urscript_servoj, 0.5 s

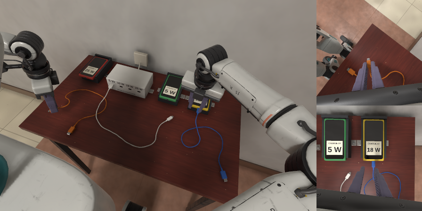R joints 112 46 -110 95 -84 79 -127, 535 -260 88, 18 -2 -98, -12 -99 0, 30. L joints 121 54 -117 123 -72 89 21, 340 253 75, -13 12 -99, 68 73 0, 12. Torso joints 240. Base. Camera 111 -233 605, 58 17 -80, 34 -94 4
servoj([1.9482, 0.8112, -1.9123, 1.6551, -1.4673, 1.3804, -2.2106]) # right
rq_move(196) # right
servoj([2.1072, 0.9363, -2.0352, 2.1468, -1.2580, 1.5527, 0.3584]) # left
rq_move(231) # left
set_torso([0.240])
set_base([0.000, 0.000, 0.0000])

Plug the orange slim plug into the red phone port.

servoj([1.9628, 0.7689, -1.9034, 1.7017, -1.4606, 1.4005, -2.0247]) # right
servoj([2.0759, 0.8857, -1.9857, 2.0608, -1.3439, 1.5858, -0.2216]) # left
rq_move(255) # left
set_base([0.000, 0.000, 0.0005])
